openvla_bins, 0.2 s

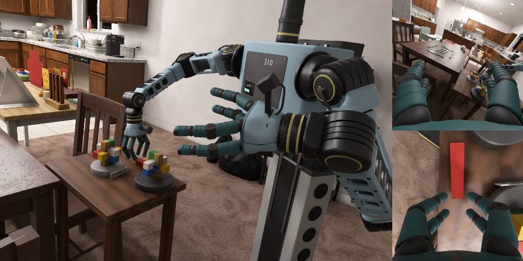R -241 97 1150, 0 97 24, -57 19 -80, 34, tips 18 -25 131, 19 25 131, -19 25 131, -19 -24 131. L 11 -20 488, -88 -16 44, 45 -55 71, 112, tips 19 66 131, 19 -66 131, -19 -66 131, -19 66 131. Base. Camera 1251, 11 -95 -30

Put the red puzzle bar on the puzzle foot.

127 136 130 126 128 129 79 128 128 128 128 128 128 128 128 128 128 128 128 128 128 128 128 128 128 255 128 128 128 128 128 128 128 128 128 128 128 128 128 128 128
